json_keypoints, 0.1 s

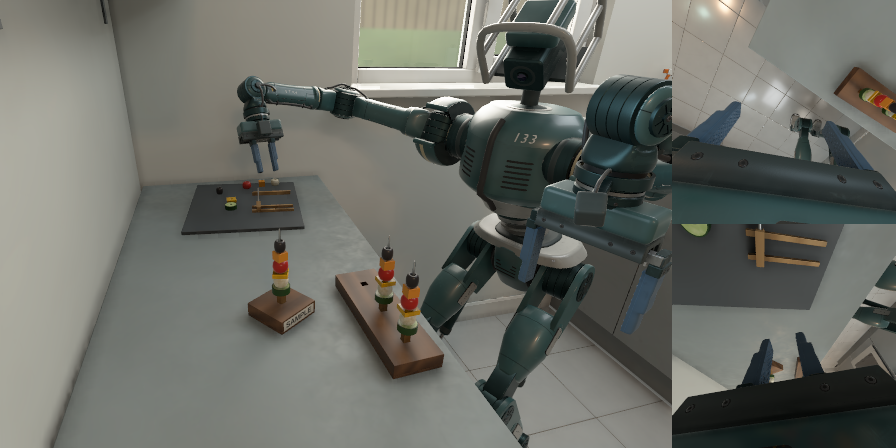R 475 -440 157, 6 47 -88, -99 12 0, 32. L 512 381 232, 0 0 -100, 0 -100 0, 110. Base. Camera 989 547 508, -55 -72 -42, -80 59 3
{"right": {"points": [468.0, -496.2, 262.6, 501.2, -442.8, 157.1, 449.6, -436.5, 156.9]}, "left": {"points": [512.1, 380.8, 352.1, 512.3, 315.8, 232.1, 512.2, 445.8, 232.1]}, "base": [0.0, 0.0, 0.000]}

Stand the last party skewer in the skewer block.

{"right": {"points": [447.0, -560.9, 232.6, 496.4, -503.0, 136.3, 447.6, -485.0, 136.1]}, "left": {"points": [512.2, 380.7, 352.3, 512.4, 315.7, 232.3, 512.3, 445.7, 232.3]}, "base": [-0.1, 0.0, 0.000]}
